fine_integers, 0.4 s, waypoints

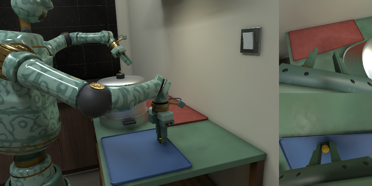R 548 -276 18, 0 0 -100, 17 -99 0, 23. L 569 296 267, 56 -30 -77, -48 -88 -1, 44. Base. Camera 279 -996 399, 25 94 -24, 96 -27 -6
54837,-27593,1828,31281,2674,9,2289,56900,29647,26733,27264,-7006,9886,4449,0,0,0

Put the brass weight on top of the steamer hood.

54886,-27390,3667,31285,2677,11,0,56898,29652,26729,27265,-7005,9885,4449,11,5,-5
